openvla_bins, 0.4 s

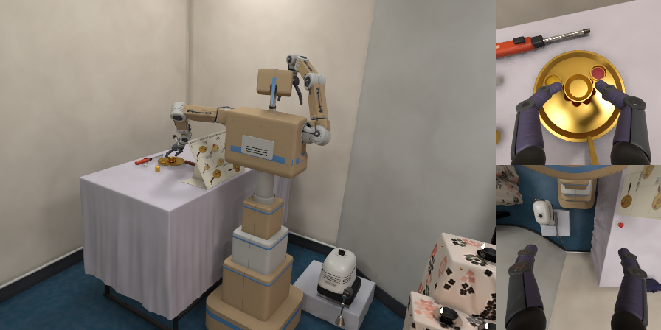R 250 -385 2197, -6 94 33, -84 -22 49, 126, tips 0 -74 146, 0 74 147. L -519 -62 2517, -53 52 68, 69 -20 69, 53, tips 0 35 146, 0 -34 146. Base. Camera 1765, 6 -94 -33

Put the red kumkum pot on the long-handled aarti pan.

128 128 127 128 128 128 255 128 128 128 128 128 128 136 94 168 123 108 115 89 128 124 128 128 132 128 128 128 128
